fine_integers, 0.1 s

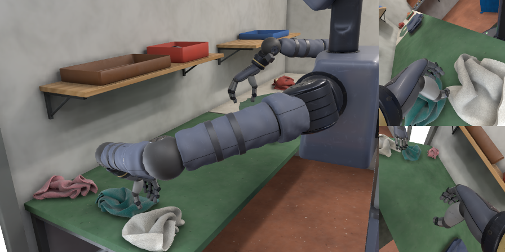R 450 -270 283, 0 0 -100, 87 50 0, 52, tips 15 13 125, 21 81 126, 4 80 125, -12 81 122, -27 83 110. L 555 238 61, 0 0 -100, 20 98 0, 41, tips 15 -19 124, 21 -76 125, 4 -76 125, -12 -76 122, -27 -78 109. Base. Camera -128 993 647, 53 -79 -32, -84 -54 -5
45004,-26964,28272,-15696,-27210,26,5200,1498,1333,12459,2084,8067,12551,395,7999,12542,-1245,8130,12163,-2742,8293,10952,55483,23792,6061,-3202,-31229,-25,4117,1505,-1948,12401,2110,-7558,12533,394,-7570,12486,-1248,-7579,12172,-2730,-7752,10916,0,0,0

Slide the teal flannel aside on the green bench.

44992,-26960,28275,-15696,-27211,27,5210,1511,1315,12463,2080,8062,12553,400,7970,12495,-1250,8162,12160,-2738,8279,10954,55486,23933,3764,-3217,-31264,-79,3507,1505,-2648,12301,2110,-7158,12433,391,-7529,12489,-1249,-7468,12171,-2727,-7641,10916,0,0,-1
